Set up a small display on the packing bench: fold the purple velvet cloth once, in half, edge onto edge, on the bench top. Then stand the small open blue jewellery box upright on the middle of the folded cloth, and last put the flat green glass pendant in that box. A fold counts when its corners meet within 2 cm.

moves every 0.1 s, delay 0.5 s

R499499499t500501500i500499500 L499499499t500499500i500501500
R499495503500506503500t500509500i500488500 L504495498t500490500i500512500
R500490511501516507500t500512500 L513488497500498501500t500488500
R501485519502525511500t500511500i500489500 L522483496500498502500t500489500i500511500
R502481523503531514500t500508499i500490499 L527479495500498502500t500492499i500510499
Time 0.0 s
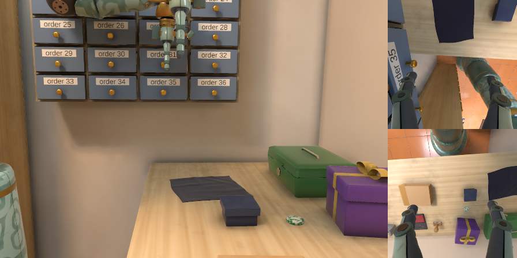C509 R492486391500600500494500600083t500451596i500549597e470435333 L481492466500600500506500400083t500550596i500451597e418450468

R502480525505534516500t500507500i500489500 L529477493500499499500t500493500i500511500
R501481526508534516500t500506500i500489500 L529477492501502497500i500511500
R501482527511532516500t500506500i500488500 L528477490501505495500t500495500i500512500
R501482528513532515500t500506500i500488500 L528477490500507492500t500494500i500512500
R501483530515532514500t500507500i500495500 L528477489500508490500t500493500i500505500
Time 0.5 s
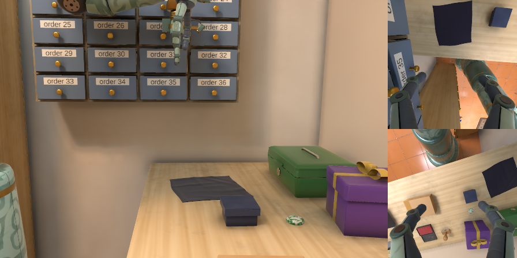C509 R492481398487599504523499597063t500462597i500537597e470434338 L489486465498600500508500400064t500537597i500463597e425449467

R502484531517532512500t500507500i500495500 L529477489500508489500t500492500i500505500
R502484531516532508500t500509500i500496500 L530478490500507489500t500492500i500504500
R503484532514533505500t500505499i500490497e493509503 L531478491500504488500t500496499i500509498
R504485529511529503500t500516495i500474489 L528481492499501489500t500484495i500525489
R503488523507523501500t500506499i500492498 L522485494499499491500t500494499i500508498
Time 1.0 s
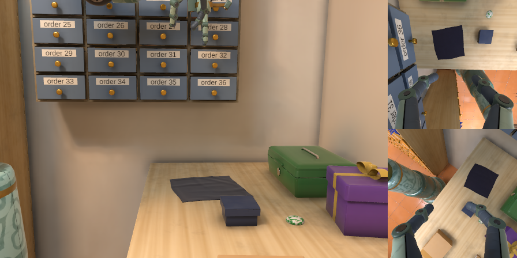C509 R494471416470586541580500560036t500473597i500520597e468436348 L508473460509600500499500400037t500527597i500480597e441443462

R501492514503515500500t500515495i500484492 L513491496500498494500t500484494i500518491
R499497505501506500500t500495502i500514505 L503496498500499497500t500504502i500486505
hold
R499499498t500492503
Li500492502
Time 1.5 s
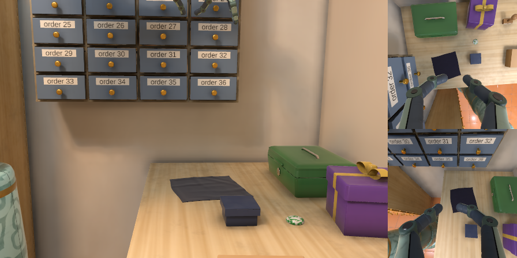C509 R497463433492571570599500512007t500486594i500505593e465440350 L523463456527596498492500400009t500515594i500494593e449439458

L499499498
R498499498
R497498497
hold
R497499497
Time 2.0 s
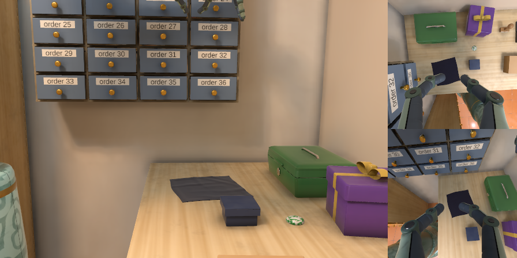C509 R498462435498570571600500503019t500484596i500514596e464441351 L526462456531595498494500400020t500516596i500485596e451438457

hold
hold
hold
R499501499 L498500499
R499504499e500504503 L498503499e502503499
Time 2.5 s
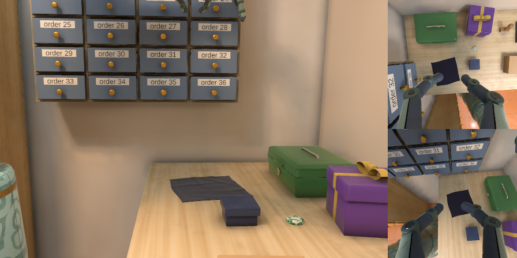C509 R497462435498570571600500503021t500483596i500516597e464441351 L526462456531595498494500400022t500516596i500484597e451438457

R498507499e499510503 L498507499e503508497
R498510498e499513503 L498510498e503512496
R498513498e499516503 L498513498e503514496
R498516499e499519504 L498516498e503518497
R499518499e499521504 L499519499e503520496
R499522498e498522503 L499522499e503521496
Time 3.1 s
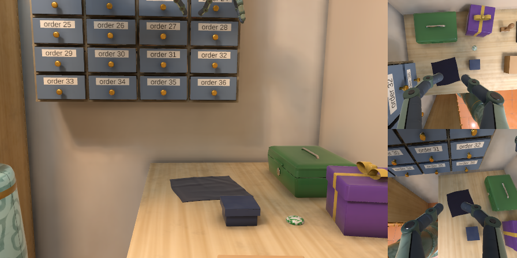C509 R497464435498570571600500503021t500483596i500516597e464442351 L526463456531595498494500400022t500516596i500484597e451439457

R498525498e497523503 L498524498e502522496
R498523498e498522503 L498523498e502521496
R499519498e500519502 L498519499e503519497
R499518499e500519502 L498518499e503518498
R499518499e500519503 L499518499e503519498
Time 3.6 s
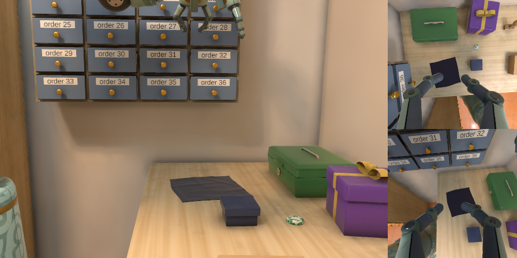C509 R497473435498570571600500503021t500483596i500516597e463452352 L526473456531595498494500400022t500516596i500484597e451449456

R498519499e500520502 L499519499e503519497
R498518499e500520502 L498518498e503519498
R498519498e500520502 L498518498e503519498
R498518498e500520502 L498518499e503519498
R499519499e500520502 L498519499e503519498
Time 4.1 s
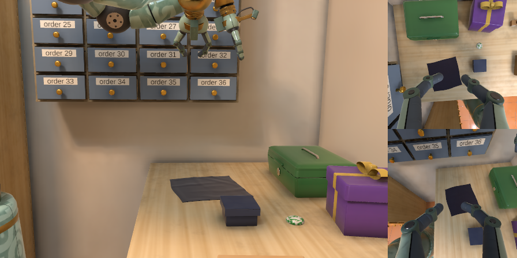C509 R497485435498570571600500503021t500483596i500516597e462464353 L526486456531595498494500400022t500516596i500484597e451461455

R499519499e500520502 L499519498e503519498
R499520499e500520502 L499520498e503520498
R499519498e500520502 L498519499e503520498
R498518498e500520502 L498518499e503519498
R498518499e501519502 L498518499e503519498
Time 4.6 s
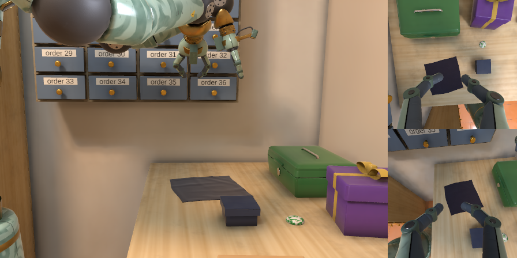C509 R497496435498570571600500503021t500483596i500516597e461476353 L526496456531595498494500400022t500516596i500484597e451473454

R499518499e501519502 L499518499e503519498
R499518499e501520502 L499518498e503519498
R499520499e500521501 L499520498e502520498
R499520498e500521501 L498520499e502520499
R498520498e500521501 L498520499e502520498
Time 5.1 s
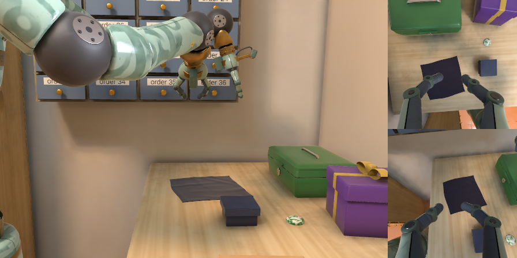C509 R497508435498570571600500503021t500483596i500516597e461488354 L526508456531595498494500400022t500516596i500484597e452485453

R498519499e500520502 L498519499e503519498
R499518499e501519502 L499517499e503519498
R499519499e501520501 L499518499e503519498
R499518498e501520501 L499518498e503519499
R498518498e501520502 L498519498e503520499
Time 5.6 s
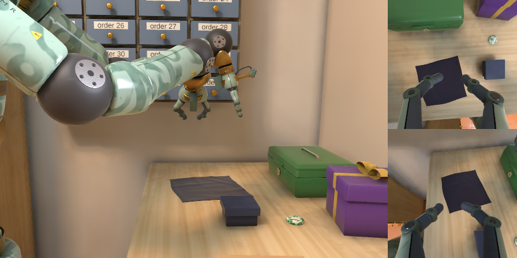C509 R497519435498570571600500503021t500483596i500516597e461500354 L526519456531595498494500400022t500516596i500484597e452496453

R498519499e500520502 L498519499e503520498
R499519499e501520502 L499518499e503519498
R499518499e501520502 L499518499e503519499
R499518499e501520502 L499518499e503520498
R499519499e501520502 L498519499e503520498
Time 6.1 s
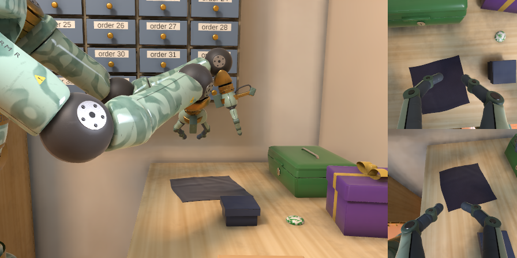C509 R497530435498570571600500503021t500483596i500516597e461512354 L526530456531595498494500400022t500516596i500484597e452508453

R499518499e501520502 L498518499e503520499
R498518499e501521502 L499518499e503520499
R498519499e500522502 L499519499e503521498
R499519499e501521502 L499518499e503521497
R499517499e502520502 L498516499e504520498
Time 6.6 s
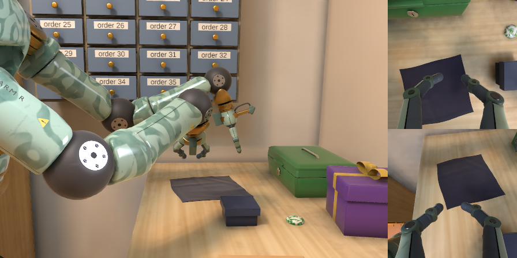C509 R497541435498570571600500503021t500483596i500516597e461524355 L526541456531595498494500400022t500516596i500484597e453520452

R499513499e502520502 L499513499e504519499
R499509499e501515502 L499510498e504515498
R499506498e500509502 L499506498e503509497
R498503498e500504501 L498503499e502504497
Re500501501
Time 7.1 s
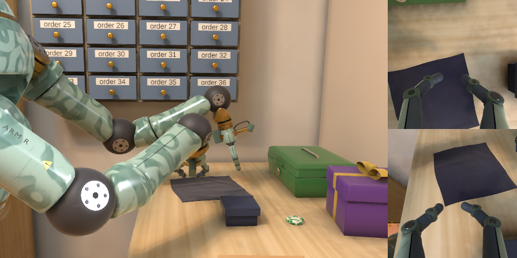C509 R497552435498570571600500503021t500483596i500516597e461536355 L526552456531595498494500400022t500516596i500484597e453532451

L499500499
hold
hold
hold
hold
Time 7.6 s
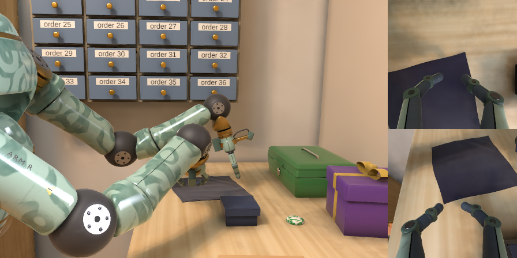C509 R497556435498570571600500503021t500483596i500516597e461543355 L526556456531595498494500400022t500516596i500484597e454540450

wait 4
R499508509 L503507497
R499517518 L507515496
R498518518 L507517496
R498516513 L505516496
R498515507 L503514496
R498513503 L502512498
R499507501 L500507499
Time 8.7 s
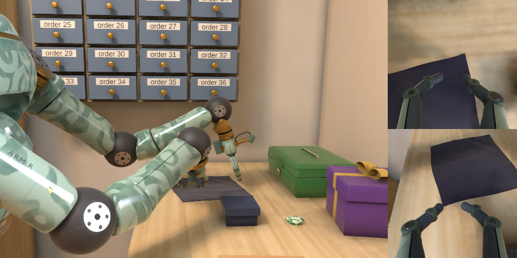C509 R497559438498570571600500503021t500483596i500516597e460543357 L527559455531595498494500400022t500516596i500484597e454540450

L499502499
hold
hold
R500501499t500505500i500496500 L499500498t500496500i500504500
hold
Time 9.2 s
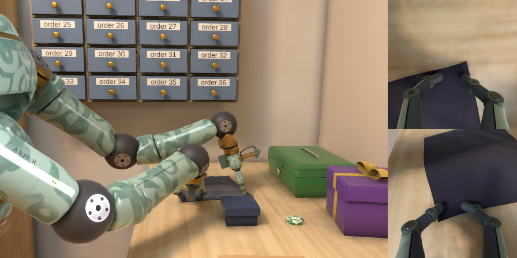C509 R497567443498570571600500503021t500484596i500516596e458542363 L530567454531595498494500400022t500516596i500484597e455541448

R501501499i500496500 L499500498
R503501499t500506500i500495500 L499500498t500496500i500504500
R503501499 L499500497t500496500i500504500
R503501499t500506499i500496500 L499500497
R503502498t500507499i500495500 L499500497t500496501i500504501
R502502498i500495500 Lt500496501i500504501
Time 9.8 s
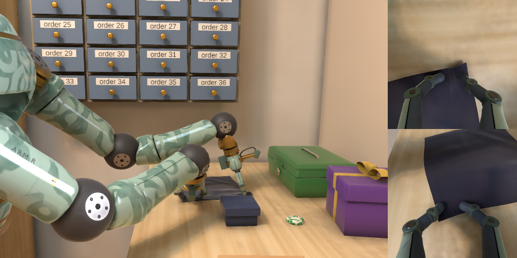C509 R497567443498570572600500503018t500485597i500513597e458542363 L530567454531595498494500400017t500513596i500486596e455541447

Ri500495500 Lt500496500
R501502498t500507499i500494500 Lt500494500i500505500
L499501499t500494500i500506500
Rt500506500i500494500 Lt500495500
Rt500506499i500493499 Lt500495499i500503499
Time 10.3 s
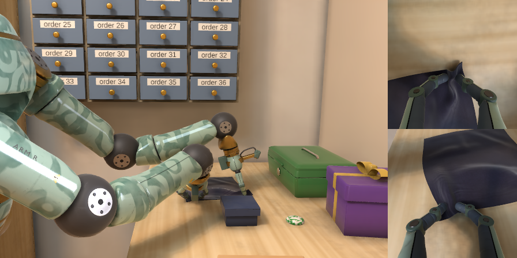C509 R498567444498570572600500503009t500488597i500508597e459541364 L530567453531595498494500400007t500508596i500490597e455541447

R499502499t500507499i500492499 Lt500491495i500513494
R499502499i500496499 L499501499t500485491i500522488
R499501499t500509496i500487494 L499500499t500481488i500527482
R499501499t500516491i500478486
R499500499t500521487i500471479 L499499499i500527483
R498497499 L499496499
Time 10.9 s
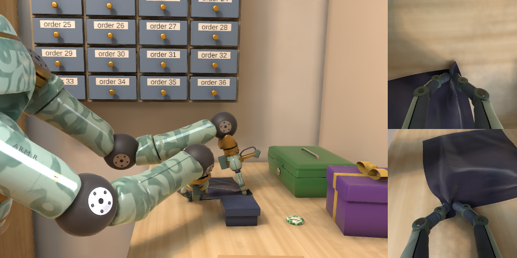C509 R499567443498570572600500503001t500493598i500505599e460541364 L530567453531595498493500400001t500504597i500492598e455541447

R498493499i500472480 L499492499
R499489498t500519489i500474482 L498488499
R499486498t500514493i500480489 L498486499
R499490498t500512494i500484491 L499490499
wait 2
R498499499
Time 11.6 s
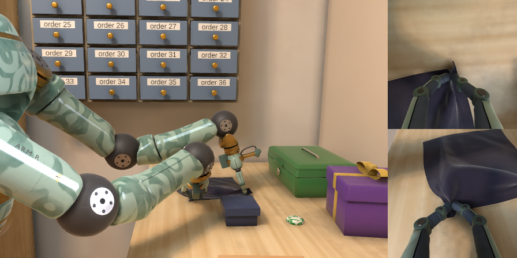C509 R499566444498570571600500503000t500494598i500504598e460541364 L530565453531595498494500400000t500503597i500492597e455541447

hold
L498498498
hold
L498498498
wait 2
R499484495503499500500 L498484496500500496500
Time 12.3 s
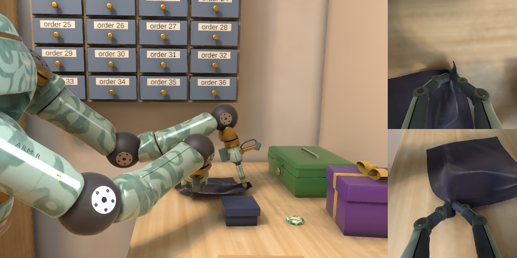C509 R499562444498570571600500503000t500494598i500504598e460540364 L530562453531595498494500400000t500503597i500492597e456540447

R499468492506499500500 L497468493499499491500
R498461488507499500500 L496461490499499489500
R497458484508498500500 L495459487500498488500
R497458478509497500500 L494458481500497486500
R497459472509497501500 L493459476499497485500
R497463469509497501500 L492463474499497485500
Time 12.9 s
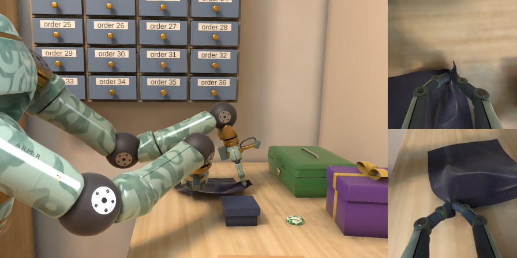C509 R499560443498569573600500503000t500494598i500504598e461540363 L529559452534594498494500400000t500503597i500492597e456540447

R496468470508496500500 L492468475500496487500
R493478481506497500500 L491478485500497493500
R491489495505498501500 L490489497500498499500
R490502510 L489501511500500506500e499496510
R488512521500501500500 L489511522500501511500
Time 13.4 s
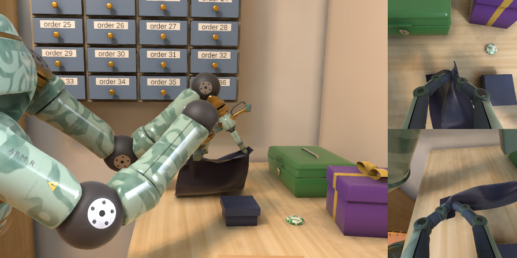C509 R498537433494557582600500507000t500494598i500504598e463541355 L527537444556583499498500400000t500503597i500492597e455542445

R487518527 L489517527500501513500
R487521528499501499500 L488521528500501512500
R487524528 L487524528500500510500
R487526528499500500500 L487526528500500510500
R486527527499500500500e493501513 L488525527500501509500
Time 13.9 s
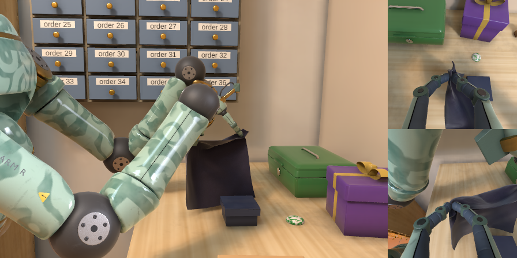C509 R495528427490547587599500512000t500494598i500504598e463543351 L523528439562578501502500400000t500503597i500492597e455542444

R487525525e498498508 L489524525500501508500
R492518515499500500500e501497505 L492519515500500507500
R498512503498500500500 L497512503500499505500
R503505490497500499500 L503505490
R506501482496499499500 L507500482
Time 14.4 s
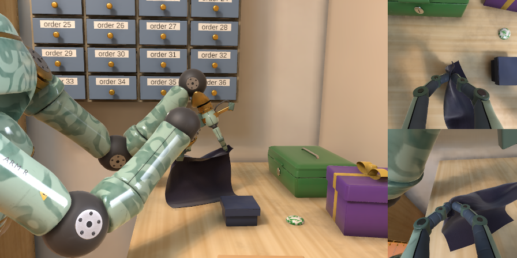C509 R488541443491549587599500510000t500494598i500504598e457545359 L516540455544590500501500400000t500503597i500492597e450543452

R504499486 L505499486501499500500
hold
R499498499 L499498499500500500500
hold
hold
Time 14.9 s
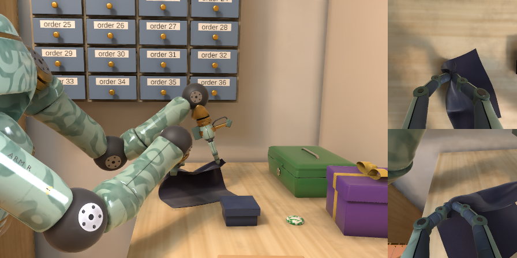C509 R486550449491552585599500510000t500494598i500504598e456545361 L514550461534594500501500400000t500503597i500492597e447544454

hold
R503508491498498500500 L502508492500498500500
R507516484496496499500 L505517486500496500500
R509519482495496499500 L507520485500496500500
R508520483495496499500 L506520487500496501500
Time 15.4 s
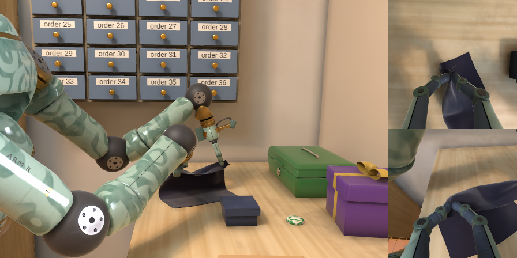C509 R487550445491554584599500511000t500494598i500504598e457545359 L516550458533594501502500400000t500503597i500492597e448544452

R505519487496497499500 L504519490500497501500
R502517491497498500500 L502517493500498500500
R501517493498498500500 L501516496500498500500
R501515494498499499500 L501515497
R500508496 L500509498
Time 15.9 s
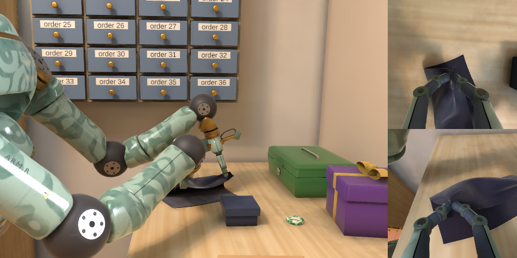C509 R490558439487559580599500516000t500494598i500504598e459545356 L518557453533594502507500400000t500503597i500492597e448546449

hold
L499499499
Rt500513493i500481490
Rt500514493i500480489 L499499498t500482489i500526483
R497500497t500508495i500488493 L498499496t500489493i500519489
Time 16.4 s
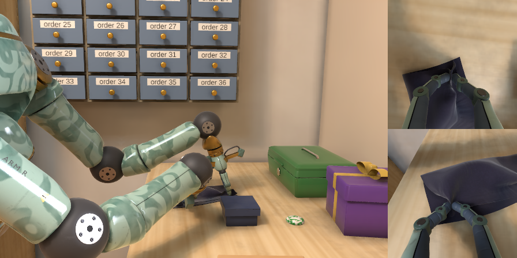C509 R492567435485563576598500520000t500494598i500504598e459546354 L520566450532595503510500401000t500503597i500492597e447548445

R496500494t500496498i500502497 L497499495t500504498i500503497
R495500495t500489499i500512499 L497499496t500514499i500491499
R495499497t500487499i500515499 L498499497t500515500i500488500
R495499498t500487500 L499499498t500513501i500487501
R495499498t500491500i500509500 Lt500506500i500493500
R495499498t500494500i500504500 L500499498t500501500i500497500
R496498499t500498500i500501500 L500498498
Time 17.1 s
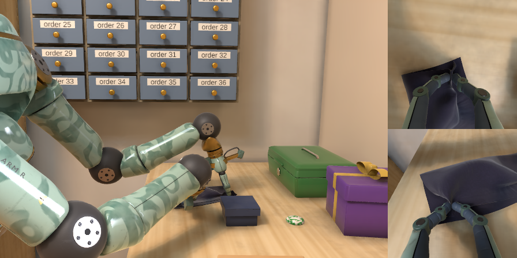C509 R492567434485563576598499519000t500494597i500504597e458547352 L519567449532595503510500401001t500505597i500493597e447549445

R498492499t500505499i500492498 L499491499
R499484500t500513497i500483494 L499483499
R500476500t500502500i500497500 L499476499
R501473500t500499501i500505502 L499473499
R501478500 L499478499
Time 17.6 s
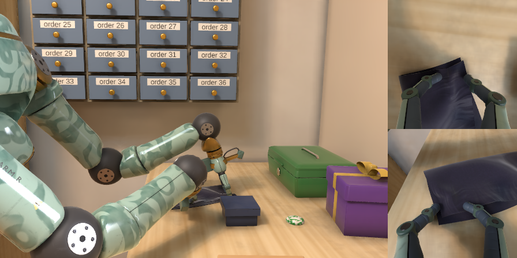C509 R489567433485563576598500519030t500478596i500519596e457548351 L519567449532595503510500401027t500520596i500482596e447549444

R500485499 L499485499
R499492499 L499492499
R499497499
Ri500501500
hold
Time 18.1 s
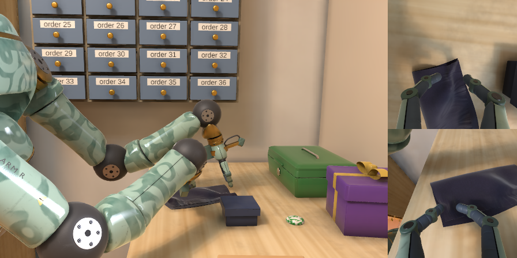C509 R490558434485563576598499519018t500483595i500512595e459546351 L520557449532595503510500401026t500519596i500481597e450546445

hold
hold
R499499499
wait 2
R494498484 L498497486500500498500t500512500i500488500
R489497468 L498496471501501495500t500524500i500476500e499505490
R485496456 L498495460501502493500t500527500i500473500e498507486
R483496451 L499495455501502492500
R483496449 L499495455501501492500
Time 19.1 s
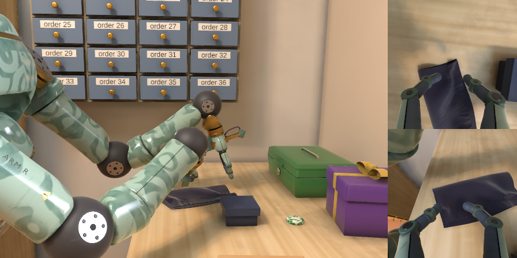C509 R490554434485563576598500519025t500482596i500518597e461545352 L520554449532595503510500401026t500519596i500481597e451545445

R484496452 L499495458500501492500
R486496461 L499496466500502494500
R490497472 L499497476500501496500
R494499486 L499498489500500498500
L499499497
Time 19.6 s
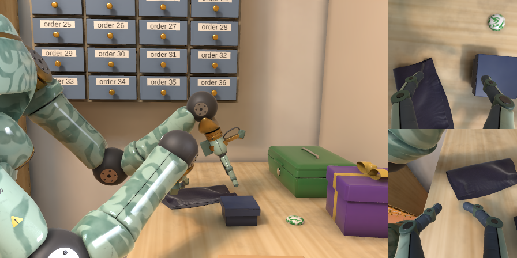C509 R484553416485563576598499519026t500482596i500518597e456550336 L520552433541591504508500400078t500545597i500456597e450548439

hold
hold
hold
hold
L498500501
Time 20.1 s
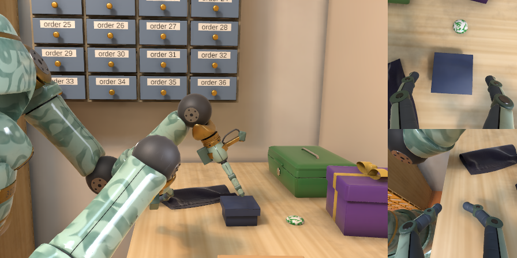C509 R478552398485563576598499519026t500482596i500518597e450552320 L520550417550587503506500400083t500548597i500453597e450551430

R500499501 L499500502
L499499501
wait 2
L501510499
L502521498
L502522498
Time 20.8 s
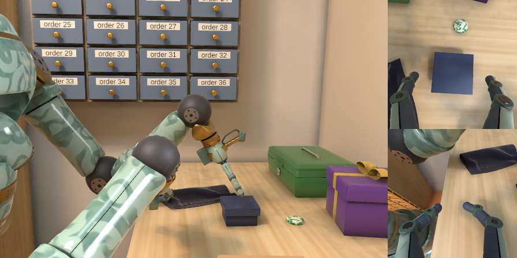C509 R478552398485563576598500519026t500482596i500518597e450552321 L520551417550587503506500400083t500548597i500453597e450551431

L501518499
L499510500
L498503500
L499500500
hold
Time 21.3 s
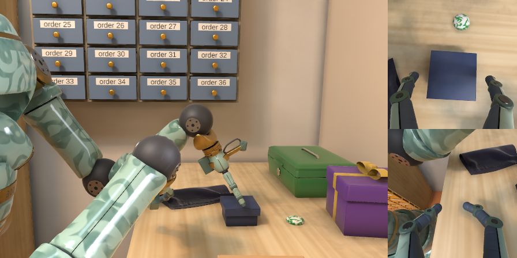C509 R479552398485563576598500519026t500482596i500518597e450552321 L521556417549587503506500400083t500548597i500453597e448552430

Lt500496500i500505500
Lt500495500
Lt500495500
Lt500496500i500504500
Li500504500
Lt500498500i500504500
Lt500498500i500504500
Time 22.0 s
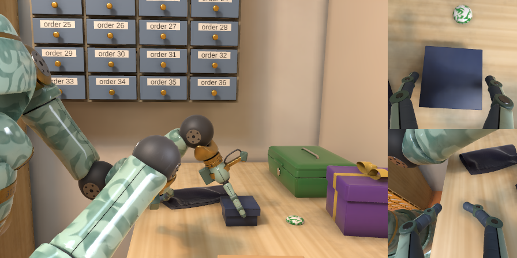C509 R479552398485563576598500519026t500482596i500518597e450552321 L521561417550587503506500400079t500546597i500456597e446553430

Lt500497500i500505500
Lt500498501
Lt500493501i500512501
Lt500488501i500518500
Lt500487501i500518500
Lt500486500i500520499
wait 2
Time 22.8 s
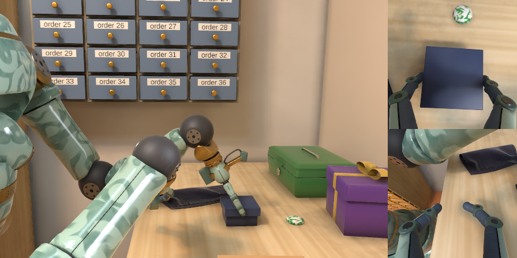C509 R479552398485563576598500519026t500482596i500518597e450552321 L521561417550587503506500400066t500540597i500463597e446553430

L500487501e507495504
L503477503
L513482511
L523492520
L531498528
L536500532
L535501531
L531504527
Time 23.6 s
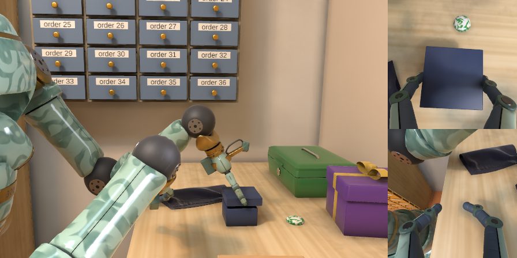C509 R479552398485563576598500519026t500482596i500518597e450552321 L522555418550587503506500400065t500539597i500463597e449551431

L521513519
L511521510
L503524504
L499522501
L498513499
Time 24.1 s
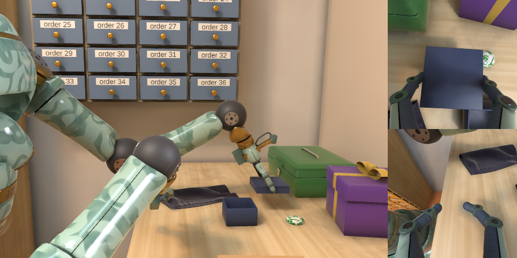C509 R479552398485563576598500519026t500482596i500518597e450552321 L541555433549587503506500400065t500539597i500463597e459541435

L499504499
hold
hold
hold
hold
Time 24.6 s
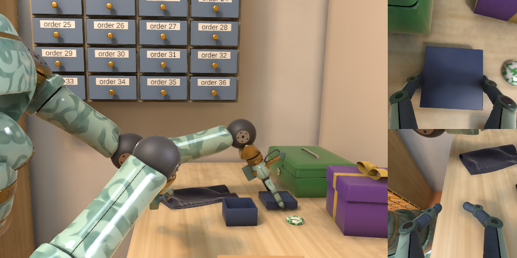C509 R479552398485563576598500519026t500482596i500518597e450552321 L546566438550587503506500400065t500539597i500463597e462538436

hold
L498498499
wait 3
Lt500493501i500510501
Lt500501500i500500501
Lt500502500i500498500
Lt500504500i500496500
